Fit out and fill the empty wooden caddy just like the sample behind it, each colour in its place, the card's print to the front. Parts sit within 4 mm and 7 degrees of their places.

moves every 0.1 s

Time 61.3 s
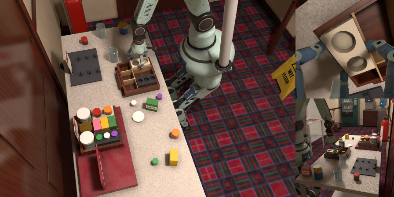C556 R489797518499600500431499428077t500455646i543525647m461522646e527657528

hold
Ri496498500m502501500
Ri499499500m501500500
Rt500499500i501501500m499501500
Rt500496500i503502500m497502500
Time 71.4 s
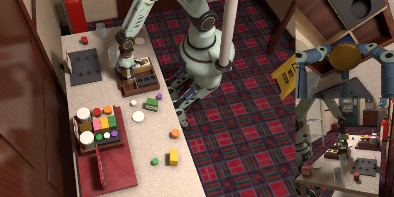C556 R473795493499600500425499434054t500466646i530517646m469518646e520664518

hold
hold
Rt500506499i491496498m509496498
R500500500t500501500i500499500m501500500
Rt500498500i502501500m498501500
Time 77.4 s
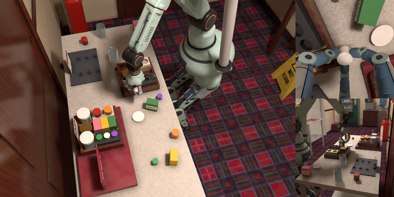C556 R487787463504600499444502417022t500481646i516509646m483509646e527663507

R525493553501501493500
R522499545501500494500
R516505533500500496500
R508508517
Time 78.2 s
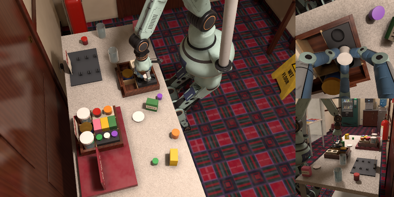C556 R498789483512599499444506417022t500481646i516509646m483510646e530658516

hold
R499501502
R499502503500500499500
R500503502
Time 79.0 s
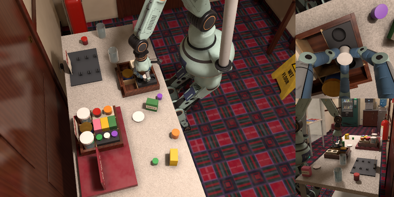C556 R498791484512599499444507417022t500481646i516509646m483510646e529658516

R502505500500500506500
R503507500500500508500
R503507499500500508500
R502506499
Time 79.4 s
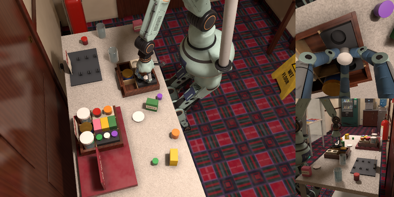C556 R498793484502600500444501417022t500481646i517509646m484510646e531658515

R501505500
hold
hold
Rt500504499i494497498m505496498
Rt500499500i499500500m501500500
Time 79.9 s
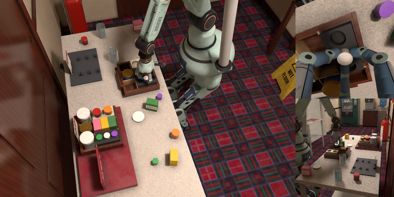C556 R499794484501600500444500417022t500481646i517509646m484510646e531658515

Rt500498500i502501500m498501500
R500503500t500496500i504502500m496502500
Rt500489500i510506500m490506500
Rt500473500i523514500m477513500
Rt500463500i532519500m468518500
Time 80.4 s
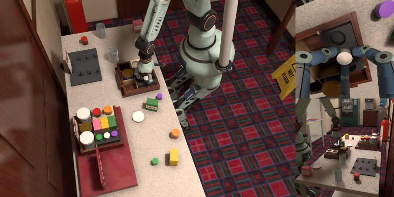C556 R498794484501600500444500417040t500472645i524514645m476514645e531658515

Rt500464498i531519498m472516499
Rt500474497i515509499m480509499
R500501501500500500500t500492499i500500501m485504499
R499496502t500508503i493496502m487502501
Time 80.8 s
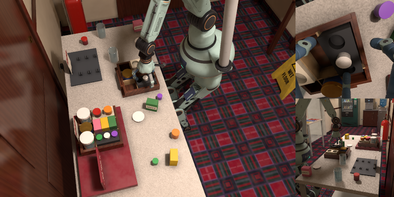C556 R499795483501600500444500417100t500436643i550529645m458529645e531658514

R499489501t500513503m488501501
R498483511500502500500t500511502i496497500m493498501
R497480528500505500500m506495501
R494484544500513500500t500503500i499499500m509495501
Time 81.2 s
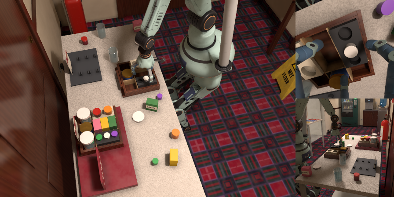C556 R498788489501600499441500419091t500449646i544525646m448529646e536654521

R493492553501524500500
R492497557501532499500m505498500
R492498557501535499500
R492498557502537500500
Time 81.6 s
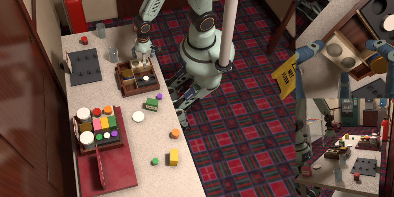C556 R495786513501600499413500451084t500450646i543525647m456525646e540651530

R493498556502537500500
R493499556501537500500
R493499556501537500500
R492499557502537500500
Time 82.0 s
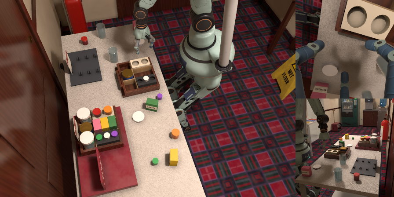C556 R493785537501600498400501504084t500450646i543525647m456525646e540650536

R492498556502537500500
R493498555502537500500
R493499555502536500500
R493499556501536500500
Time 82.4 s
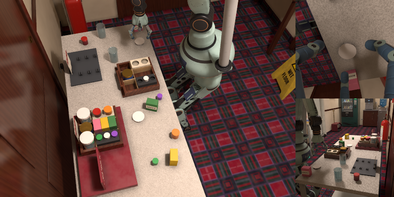C556 R490784561501600499417501556084t500450646i543525647m456525646e537651543

R493499556501537500500
R493499558501536500500
R493499558501534500500
R493503553502527500500
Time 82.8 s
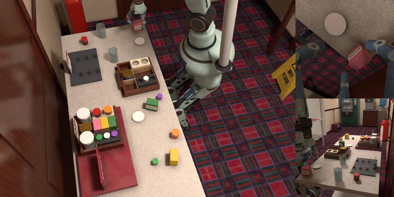C556 R488783582500600498452501588084t500450646i543525647m456525646e532655553

R495510538502515500500
R497514523501506500500
R498513510
R499509502501500500500
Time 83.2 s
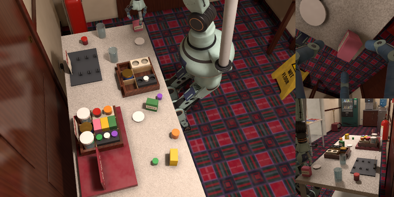C556 R487788597500600499471501596084t500450646i543525647m456525646e527659560

hold
hold
hold
R500505498
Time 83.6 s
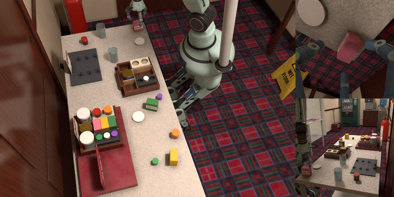C556 R487789597500600500471500596084t500450646i543525647m456525646e526659560

R500511497
R500514497
R500514498
R500511499
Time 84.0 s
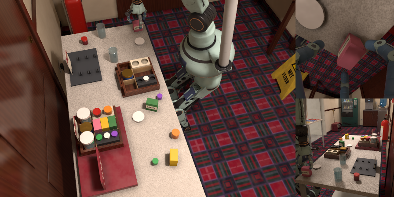C556 R487794596500600500471500596084t500450646i543525647m456525646e523661562

R500507500
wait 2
R500500500
hold
Rt500506500i495497500m505497500
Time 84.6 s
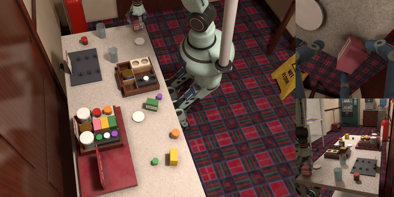C556 R487796596500600500471500596084t500450646i543525647m456525646e522662562

Rt500512500i490494500m511494500
Rt500512500i490494500
Rt500512500i490494500m510494500
Rt500512500i500501500m499501500
